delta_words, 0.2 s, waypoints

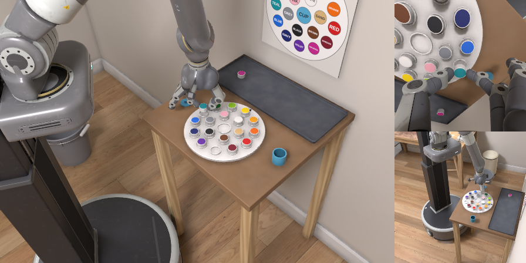R -35 828 917, 2 99 12, -95 -2 32, 23, tips 0 -25 175, 30 99 175, 0 21 177, -30 98 176. Base. Camera 1687, -5 72 69, 100 7 0

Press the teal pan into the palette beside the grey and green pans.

R down 20 tipaway 0 close 17t500523491i500500499m500465484r500503498 B500500499
